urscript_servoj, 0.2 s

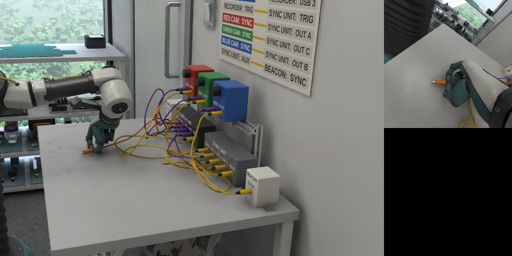R joints 21 55 75 90 -105 -83, 374 -483 0, -14 2 -99, 16 99 0, 0, tips 17 38 105, 23 53 107, 6 44 66, -10 41 59, -21 40 53. Torso joints 292. Base. Camera -37 -1670 494, 50 81 -31, 85 -52 3
servoj([0.3681, 0.9605, 1.3171, 1.5693, -1.8287, -1.4418])
rq_move(255)
set_thumb([0.017, 0.038, 0.105])
set_index([0.023, 0.053, 0.107])
set_middle([0.006, 0.044, 0.066])
set_ring([-0.010, 0.041, 0.059])
set_little([-0.021, 0.040, 0.053])
set_torso([0.292])
set_base([0.000, 0.000, 0.0000])

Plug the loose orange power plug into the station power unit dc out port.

servoj([0.3638, 0.9812, 1.3408, 1.5960, -1.8300, -1.4202])
rq_move(254)
set_thumb([0.018, 0.041, 0.104])
set_index([0.020, 0.049, 0.105])
set_middle([0.006, 0.044, 0.063])
set_ring([-0.010, 0.042, 0.057])
set_little([-0.021, 0.041, 0.052])
set_base([0.000, 0.000, 0.0003])
